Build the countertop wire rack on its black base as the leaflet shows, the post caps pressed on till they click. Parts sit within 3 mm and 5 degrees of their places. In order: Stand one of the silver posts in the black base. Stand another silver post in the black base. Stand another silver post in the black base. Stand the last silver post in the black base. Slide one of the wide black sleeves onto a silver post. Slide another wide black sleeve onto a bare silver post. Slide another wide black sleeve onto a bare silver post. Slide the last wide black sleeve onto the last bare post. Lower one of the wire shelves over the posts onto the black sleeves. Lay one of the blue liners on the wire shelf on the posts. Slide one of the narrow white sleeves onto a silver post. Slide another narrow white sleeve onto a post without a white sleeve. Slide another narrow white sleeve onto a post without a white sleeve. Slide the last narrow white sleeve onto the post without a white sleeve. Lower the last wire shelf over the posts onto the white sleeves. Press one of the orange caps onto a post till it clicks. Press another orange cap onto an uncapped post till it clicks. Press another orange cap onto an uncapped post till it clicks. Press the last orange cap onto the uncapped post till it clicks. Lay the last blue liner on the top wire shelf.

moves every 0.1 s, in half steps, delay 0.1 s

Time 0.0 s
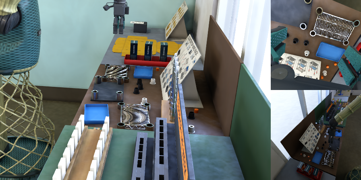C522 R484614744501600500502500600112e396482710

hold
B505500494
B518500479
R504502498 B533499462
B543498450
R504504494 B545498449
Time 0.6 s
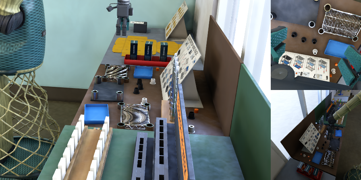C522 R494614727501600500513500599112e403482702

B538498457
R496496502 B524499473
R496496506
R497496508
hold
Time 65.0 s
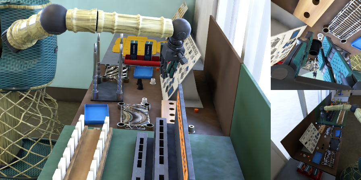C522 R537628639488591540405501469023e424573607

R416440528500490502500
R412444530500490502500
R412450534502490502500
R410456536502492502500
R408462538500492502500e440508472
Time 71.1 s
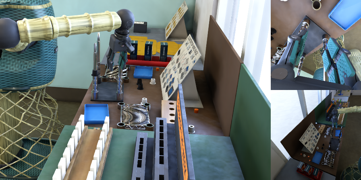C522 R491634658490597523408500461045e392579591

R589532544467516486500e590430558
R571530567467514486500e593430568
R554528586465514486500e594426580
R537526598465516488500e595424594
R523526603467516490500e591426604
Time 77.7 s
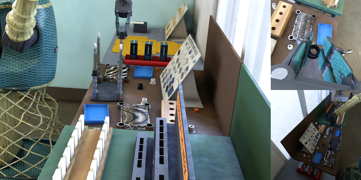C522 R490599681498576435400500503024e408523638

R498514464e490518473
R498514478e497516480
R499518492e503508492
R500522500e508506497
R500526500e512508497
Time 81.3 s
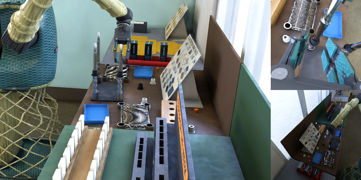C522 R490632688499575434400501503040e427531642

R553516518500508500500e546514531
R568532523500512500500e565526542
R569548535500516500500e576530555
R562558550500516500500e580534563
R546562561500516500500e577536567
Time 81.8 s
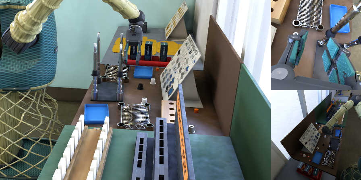C522 R506639696491575435401500514045e445538657

R533564568500516498500e571538567
R525566570500516498500e565540566
R521564569500514498500e558542560
R516560559502508498500
R511552543502504500500
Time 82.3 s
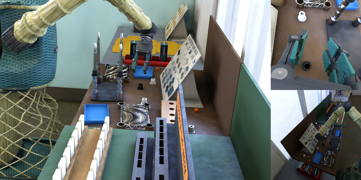C522 R515657714482575436404501528045e462549675

R506538526
R505526514
R502514504
hold
hold
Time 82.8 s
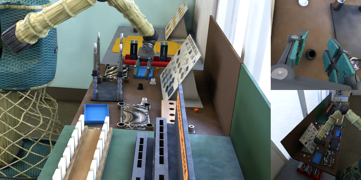C522 R516665719481575437404500529045e466552679

hold
R498514502e508512497
R498530504e514520501
R500542502e516522505
R500542502e517524507
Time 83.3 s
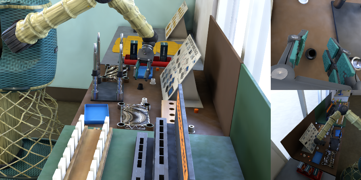C522 R516668719481575437404501529045e468554679

R500534500e512520505
R500524500e506512504
Re504506502
hold
hold
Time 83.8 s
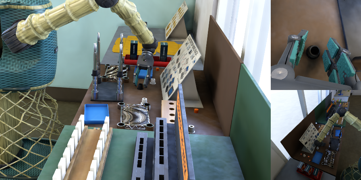C522 R516676720481575437404500529045e471559680

R500500500500500500474
hold
hold
hold
R498500500
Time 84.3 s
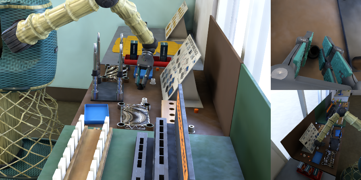C522 R516676719481575437404500529024e471559680

hold
R500498500500500500493
R500486502500500500504
R496470506
R487450519e484472501
R478436534e478464507
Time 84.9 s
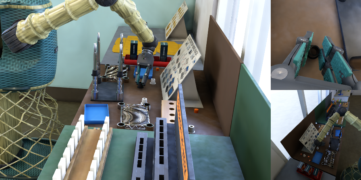C522 R516672720481575437404501529024e469555680

R473424544e475456514
R467416550e473452520
R466414554e471452520
R464414553e469454522
R461414551e467454522
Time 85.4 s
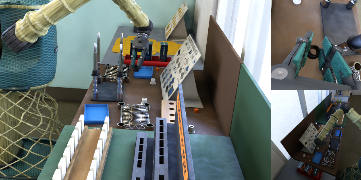C522 R507650734482576437404501529024e461542685

R459416551e467454520
R455416545e461450521
R448416536e438428536
R439418520e429426523
R430420507500500500500e433440495
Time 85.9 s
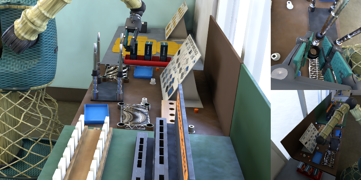C522 R495627745482576437404501529024e446525692

R427426489e434450472
R425430481e433456464
R422430479e433462459
R422434477e433466459
R430444475e437472460
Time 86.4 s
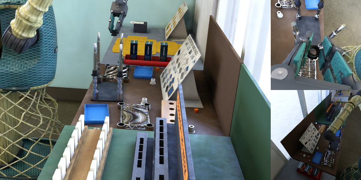C522 R474607742483576437404501528024e427513682

R442456476e448478466
R459474481e464488474
R473490486e479494481
R487500491e493500490
hold
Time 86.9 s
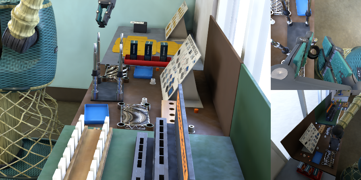C522 R461599737482576437404501528024e418510676

hold
hold
R495502484
R490508469
R487510461
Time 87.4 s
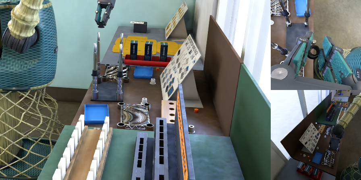C522 R460599734482576437404501529024e417510673

R489512463
R494516478
R497520492
R500522500e514508499
R500526500e518508499
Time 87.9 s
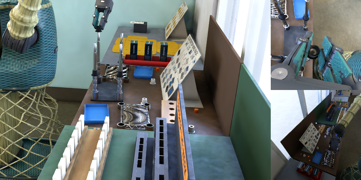C522 R459604728482576437404501529024e417511668

R500538500e520508505
R500546500e523510508
R500542502e521510507
R500532502e518508505
R498532500e518508505
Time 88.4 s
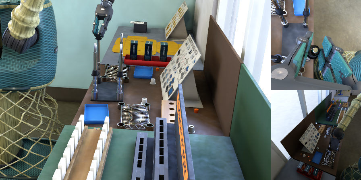C522 R459614728482575437404500529024e422514670

R500538500e521510507
R500554500e529516512
R500570500e539520515
R500578502e545524519
R500576502e545524519
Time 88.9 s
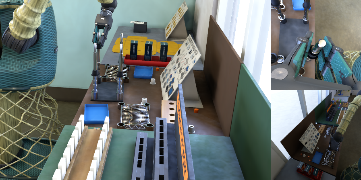C522 R459629728481575437404500529024e432518674

R500562500e539522515
R500548500e529518512
R498534500e519514509
R500522500e512510505
R500510500e506504502
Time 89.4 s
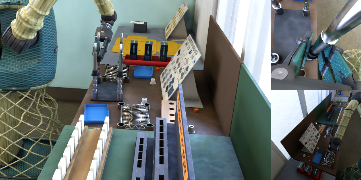C522 R459644728482576437404501529024e439523678

Re502502500
R500504500
hold
R500504500500500500516
hold
hold
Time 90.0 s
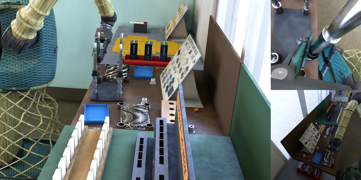C522 R459644728482575437404501529027e440523678

hold
R500496502
R503486514
R508472526
R511458539
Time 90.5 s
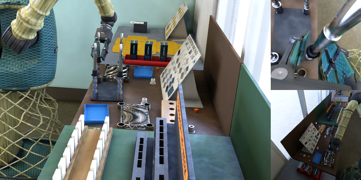C522 R459642730482575437404501529040e439522680

R513450549e492486525
R515454545e496490522
R516462535e495492518
R528460528e497494516
R544452527e501496514
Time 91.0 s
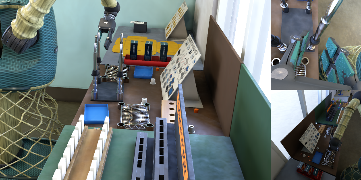C522 R464630741482576437404501529040e437519686

R564444524e503498514
R578442521e507502514
R585442510e511506511
R588446500e498494526
R591456484e490488531
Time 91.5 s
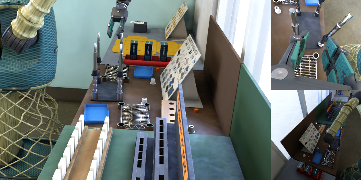C522 R483615745481576437404500529040e438519690

R590464468
R584482444e500498500
R575500423e494496496
R558512414
R548520408500498498500
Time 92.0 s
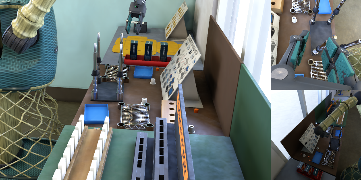C522 R505609732481576437404500529040e438519689

R543528403506496498500
R537534401512494497500e498522412
R527536404518492497500e491528394
R523538404524490494500e482532385
R523538402526490496500e474536382
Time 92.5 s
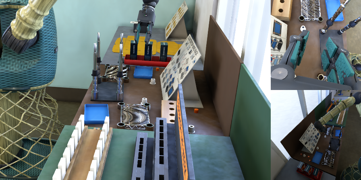C522 R516617706485582445403499525040e436525665

R519536402526490496500e472542384
R517536405526490498500e468548384
R513536405528490498500
R511536403528490498500
R511536403526488498500e461562400
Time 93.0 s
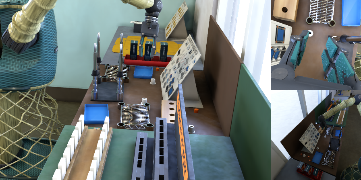C522 R521628678491594468401496515040e427539634

R511536405526488500500e463568406
R510536405526488502500e464570414
R507534403526490502500e463568422
R505534403524490502500e465566432
R503534404518492501500e470560444
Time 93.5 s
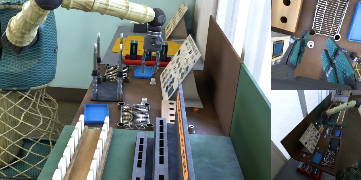C522 R523638651492599492400492503040e418558611

R503534404512494501500e475552456
R503534404506496502500e482542467
R504534406e486534475
R502532416
R501528432
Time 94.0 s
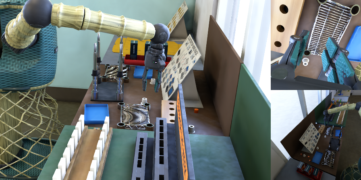C522 R524648624491600500400491497040e413569602

R501522456
R500516476
R499508492
hold
hold
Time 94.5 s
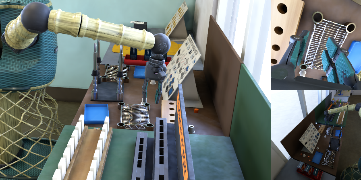C522 R524653615491600500400491498040e413572601

hold
hold
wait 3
R499512512500500500478
R498528522
R498548536e510514499
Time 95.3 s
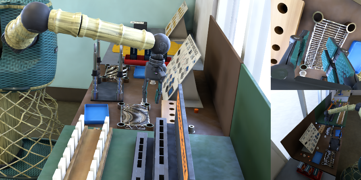C522 R524654616491600500400491498040e413572601

R499562544
R499566546
R499562542
R498554534
R497544520
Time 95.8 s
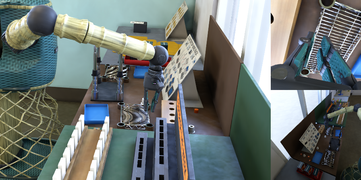C522 R524671628491600499400491498018e419575603

R499532508e504516496
R498522502
R500512502
R500506502500500498482
hold
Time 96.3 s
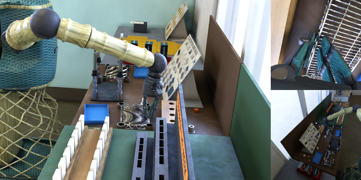C522 R524677629491600499400491498018e420577603

hold
hold
hold
hold
R502488500
R500468500
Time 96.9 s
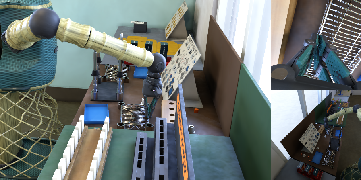C522 R524677630492600499400492498004e420577602

R500444502
R498424504
R498408504e482474501
R496400504e480474501
R494398506e482468505
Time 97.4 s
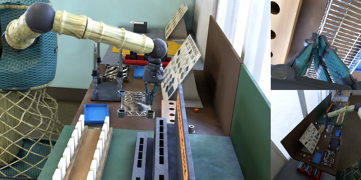C522 R523657630493600499400492498004e415570603

R493396511e483464509
R489394515e483464509
R485396517e483466511
R483398521e483464511
R480400523e483466511
